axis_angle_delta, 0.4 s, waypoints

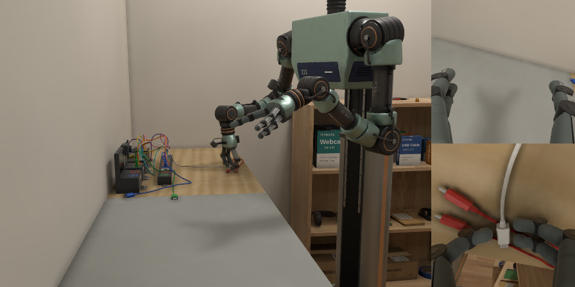R 281 -363 808, -12 0 -99, 0 -100 0, 25, tips 0 -22 130, 12 20 131, -12 20 131. L 532 235 1070, 91 0 -41, 0 -100 0, 126, tips 0 75 145, 12 -74 147, -12 -74 147. Base. Camera 1088 1255 1228, -41 -90 -17, -91 41 -1

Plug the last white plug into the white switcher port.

right position: -0.1 0.0 -0.9; rotation: -0.77 0.59 -0.22 0.4; gripper: 2.5; thumb: 0.0 0.1 0.0; index: 0.0 0.0 0.0; middle: 0.0 0.1 0.0
left position: 0.0 0.0 0.0; rotation: -0.95 -0.32 -0.01 0.1
base: 0.0 0.0 0.0
